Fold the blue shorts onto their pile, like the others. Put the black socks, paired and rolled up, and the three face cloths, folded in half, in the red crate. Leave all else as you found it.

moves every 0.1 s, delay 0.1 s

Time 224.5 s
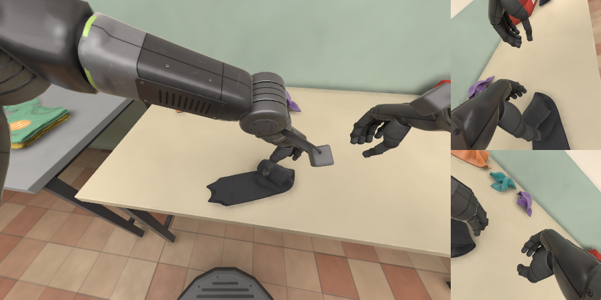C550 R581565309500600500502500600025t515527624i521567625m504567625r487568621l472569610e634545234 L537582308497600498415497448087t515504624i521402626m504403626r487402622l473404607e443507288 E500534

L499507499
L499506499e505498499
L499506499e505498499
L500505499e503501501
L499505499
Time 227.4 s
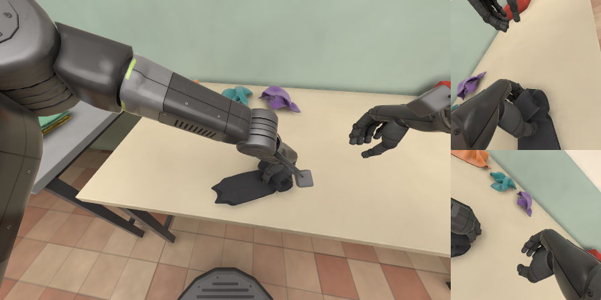C549 R581565309500600500502500600025t515527624i521567625m504567625r487568621l472569610e635545235 L537596309497600498415496448044t514485624i521426625m504427625r487427622l473427609e447512291 E500534

Lt501489500i500505500m500505500r500505500l500504500
Lt501489500i500505500m500505500r500504500l500502500
Lt501495499i500504499r500506500l500505500
Lt502483496i500512497m500507498r500507500l500506500
L499500499t503471491i499518495m500510497r500507500l500507500
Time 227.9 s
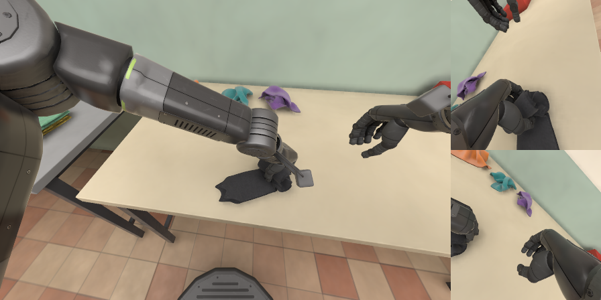C549 R581566309500600500502500600025t515527624i521567625m504567625r487568621l472569610e635545235 L537596309497600498415496448021t515473623i521437624m504436624r487436622l472435610e447512291 E500534

L499500499t503469490i499517495m500510497
L498500499t502478492m500508498r500504500l500504500
L497500498t502485495i500511497m500506499r500505500l500504500
L496500498t501491497i500509498m500505499r500505500l500504500
L496500498t501495499i500508499m500505500r500505499l500504500
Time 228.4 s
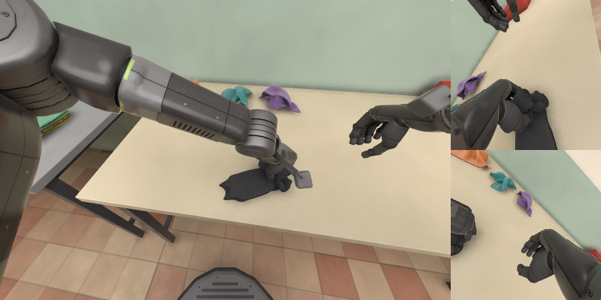C549 R581565309500600500502500600025t515527624i521567625m504567625r487568621l472569610e635545235 L536596308497600498415497448012t516467622i521440625m504440624r487442622l472441610e446512291 E500534

L496500498t500497500i500506499m500504500r500504499l500504500
L496501497t500498501r500504499
L496501497t500498500i500504499r500504500l500503500
L496501497t500499500
L495501497i500503500
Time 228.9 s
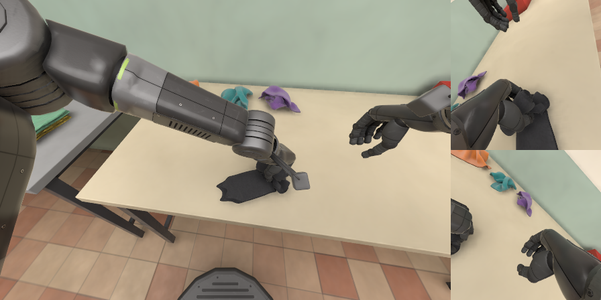C549 R581565309500600500502500600025t515527624i521567625m504567625r487568621l472569610e635545235 L535595308497600498415497448014t516470624i521440625m504442625r487446622l472445610e445511291 E500534

L495501497t499500500
L495501497
L496501497m500502500
L496501497r500502499
L496501497l500501500
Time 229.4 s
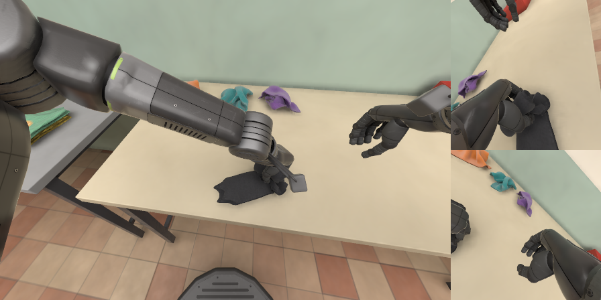C549 R581566309500600500502500600025t515527624i521567625m504567625r487568621l472569610e635545235 L534595307497600498414497448015t516472624i521441626m503442626r487447622l472446610e444511290 E500534

L495501497
L495501498
L496501498
L496501497
L496501497
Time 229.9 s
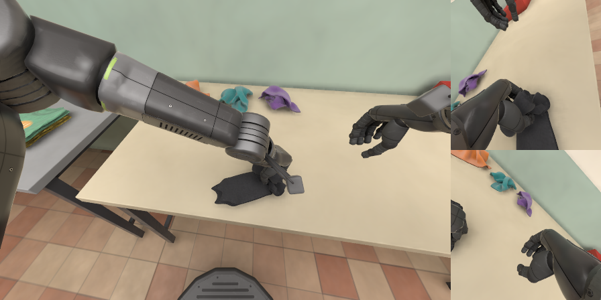C549 R581565309500600500502500600025t515527624i521567625m504567625r487568621l472569610e635545235 L533595306497600498415497448016t516472624i521441626m503443626r487447622l472447610e442510290 E500534

L495501497
L495501497
L496501497
L496501498
hold
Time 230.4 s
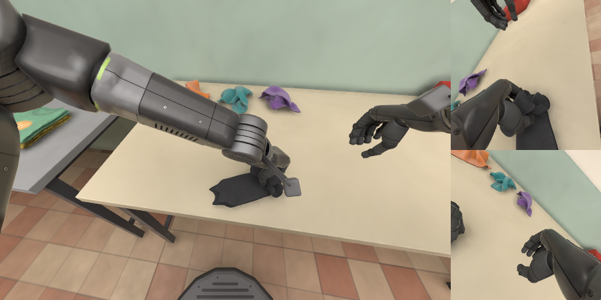C549 R581565309500600500502500600025t515527624i521567625m504567625r487568621l472569610e635545235 L531595305497600498415497448015t516472624i521441626m503443626r487447622l472447610e441510290 E500534

hold
hold
L498500499502500498500e496504502
L497499498504500494500e489509504
L497498497506500491500t499499500e480515507
L496497497507500489500
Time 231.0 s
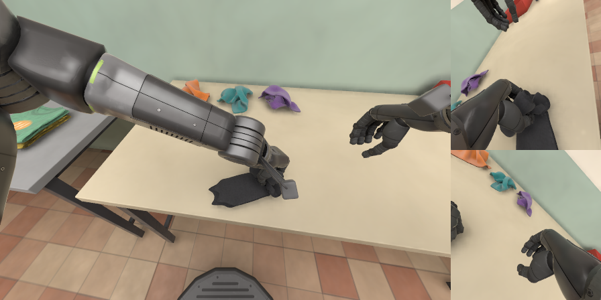C550 R581565309500600500502500600025t515527624i521567625m504567625r487568621l472569610e634545235 L531594305504600503415505448016t516472624i521441626m503443626r487447622l472447610e436512291 E500534

L496497497508500488500
L496497497508500487500
L497496497509500485500
L496496498509500484500
L496496498509500484500
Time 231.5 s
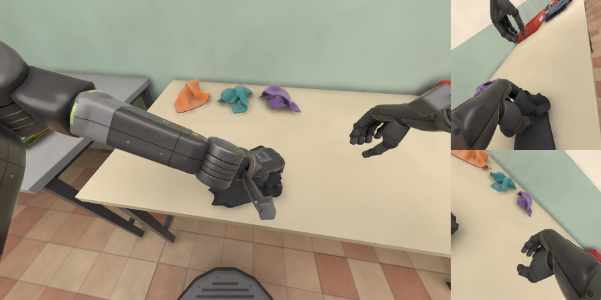C549 R581565309500600500502500600025t515527624i521567625m504567625r487568621l472569610e635545234 L530593304527595517419532451016t515473624i521442626m504443625r487448622l472447610e423529295 E500534

L496496497509500485500
L496496497510500485500
L496497497509500485500t500497500e480545496
L496498498508500487500
L496498498507500488500
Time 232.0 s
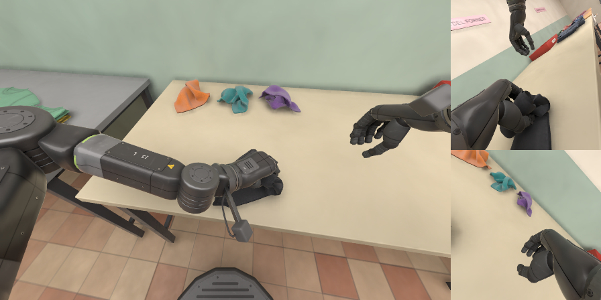C549 R581565309500600500502500600025t515527624i521567625m504567625r487568621l472569610e635545234 L530591304548582529429557457016t515473625i521442626m504443625r487448622l472447610e412552295 E500534

L496499498506500490500m500502500r501502500l501501500
L497499498505500491500i500502500
hold
Lt500496500i500503500
L499498499501500500500t500496499m501502499r500501500l500501500
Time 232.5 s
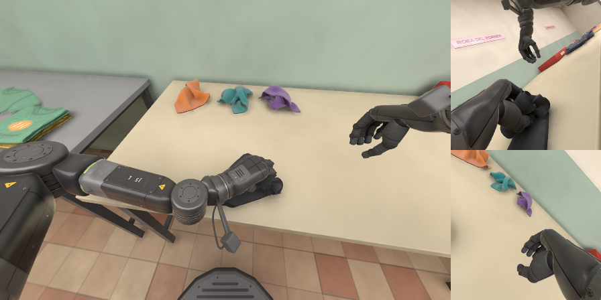C549 R581565309500600500502500600025t515527624i521567625m504567625r487568621l472569610e635545234 L529591304559572536438569463014t515473625i522443626m504444626r488449622l473448610e408563292 E500534

L499499499r500502500
L499499499t500495499i499503499m500503499l500502500
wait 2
Lt500498499i500499500m500498500r499496500l499496500
L500498499t499504499i500490500m500488500r499486501l498486501
L501497500499500500500t499508500i500483500m501487500r499473501l498476500
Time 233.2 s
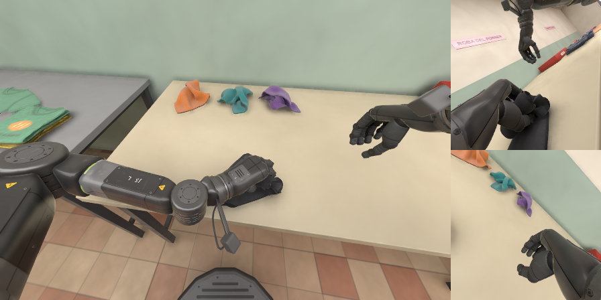C549 R581565309500600500502500600025t515527624i521567625m504567625r487568621l472569610e635545234 L529591304559572536438569463017t515473625i521441626m503442626r487446622l472445610e408563292 E500534

Lt500509500i500484499m501484500r500480500l500480500
L500497500t500507500i500489499m500489500r501490499
L500497499500500501500t500503500r501496499l502493499
L500497499i500499500
L500498499500500501500
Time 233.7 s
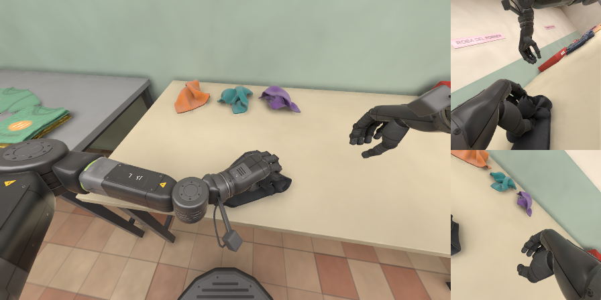C549 R581565309500600500502500600025t515527624i521567625m504567625r487568621l472569610e635545234 L530590304558573535437568462042t515482625i521425625m504425626r487425622l473422609e409562293 E500534

L500498500499500501500
L500497500
L499497499
L496498497500501501500
L494499496499502501500
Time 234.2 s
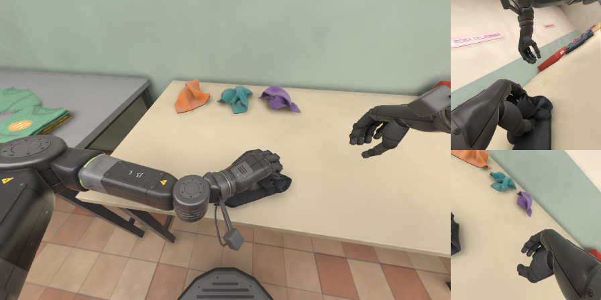C549 R581565309500600500502500600025t515527624i521567625m504567625r487568621l472569610e635545234 L529589304557575534436566462042t515482625i521425625m504425626r487424622l473422609e409560293 E500534

L493499496499503501500
L493499496499503501500
L492499496500503502500e493490498
L492499495499503502500e492489497
L491499496499503501500e491491496
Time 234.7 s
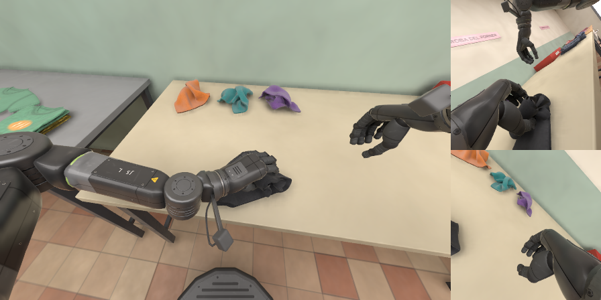C549 R581565309500600500502500600025t515527624i521567625m504567625r487568621l472569610e635546234 L526589302557577530432564464042t515482625i521425625m504425626r487424622l473422609e405556291 E500534

L490499495499504501500e490492494
L490500495499504502500
L489498495499504503500
L489499495499504503500
L488499495499504503500
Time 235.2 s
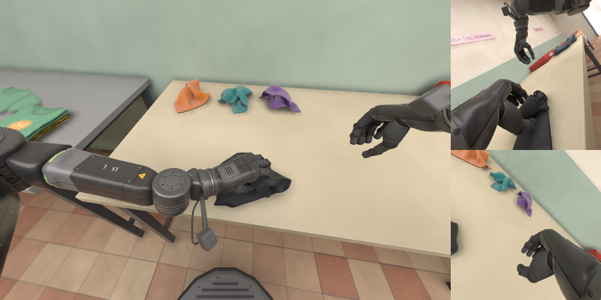C549 R581565309500600500502500600025t515527624i521567625m504567625r487568621l472569610e635545234 L521589300556579525428561468042t515482625i521425625m504425626r487424622l473422609e399551288 E500534

L488500495499504503500
L487500495499504503500
L487499495499504503500
L487499495499504503500
L488499496499504503500
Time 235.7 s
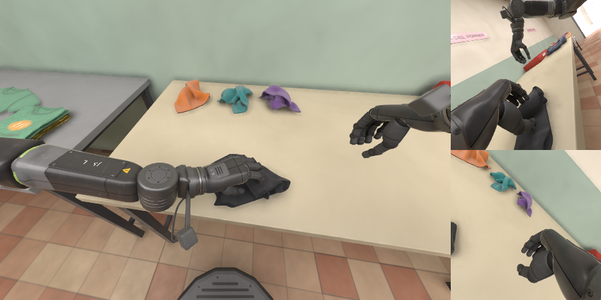C549 R581565309500600500502500600025t515527624i521567625m504567625r487568621l472569610e635545234 L515590297553582520422557472042t515482625i521425625m504425626r487424622l473422609e394544284 E500534

L489500496498503503500
L490499497498503503500
L492499497499503503500
L493498498499503503500
L494496498499503504500
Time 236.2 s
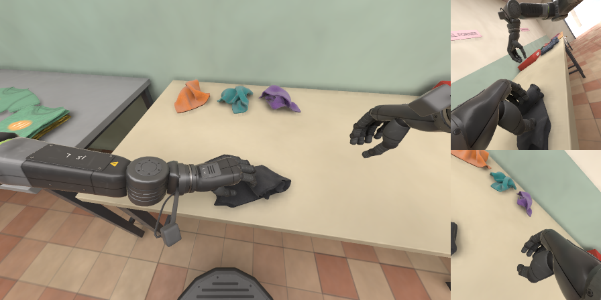C549 R581565309500600500502500600025t515527624i521567625m504567625r487568621l472569610e635545234 L510590296549586515418552476042t515482625i521425625m504425626r487424622l473422609e392537281 E500534

L495493498499502504500
L496491498499501504500
L497490498499501503500
L497490499499501503500
L497490499499501503500
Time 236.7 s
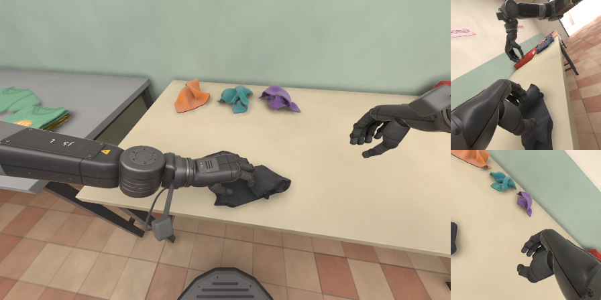C549 R581565309500600500502500600025t515527624i521567625m504567625r487568621l472569610e635545234 L508586295544589512414545477042t515482625i521425625m504425626r487424622l473422609e394525279 E500534

L498490499500501503500
L499491499499501503500
L505489503498500507500
L512485509496500512500
L517482512496500516500
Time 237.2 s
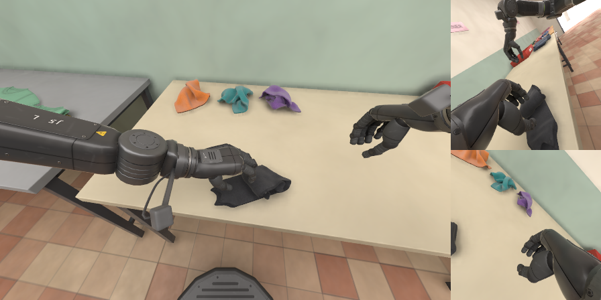C549 R581565309500600500502500600025t515527624i521567625m504567625r487568621l472569610e635545234 L511580298531595507408532476042t515482625i521425625m504425626r487424622l473422609e405506275 E500534

L517482513496499516500
L516482513496499516500
L515482514496499516500e578459464
L510487509498499511500
hold
